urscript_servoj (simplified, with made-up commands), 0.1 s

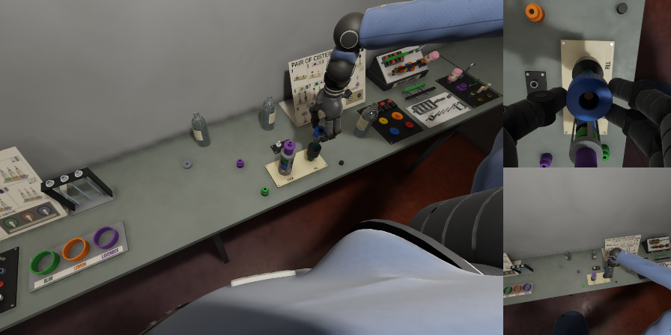R joints 105 68 -125 115 -69 -5 -47, 602 -490 207, -1 -1 -100, -100 -4 1, 38, tips 0 -31 176, 15 31 178, -15 29 178. Torso joints 907. Base. Head -21 57. Camera 121 -35 890, 51 -19 -84, -36 -93 0
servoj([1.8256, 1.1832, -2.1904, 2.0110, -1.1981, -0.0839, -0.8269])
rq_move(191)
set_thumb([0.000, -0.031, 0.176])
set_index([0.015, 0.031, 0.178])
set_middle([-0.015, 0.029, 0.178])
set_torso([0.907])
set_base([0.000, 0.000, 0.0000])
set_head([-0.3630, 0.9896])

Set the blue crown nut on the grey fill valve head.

servoj([1.8116, 1.1813, -2.1910, 2.0071, -1.1855, -0.0930, -0.8290])
rq_move(215)
set_thumb([0.000, -0.020, 0.173])
set_index([0.015, 0.021, 0.176])
set_middle([-0.015, 0.021, 0.176])
set_head([-0.3602, 0.9888])
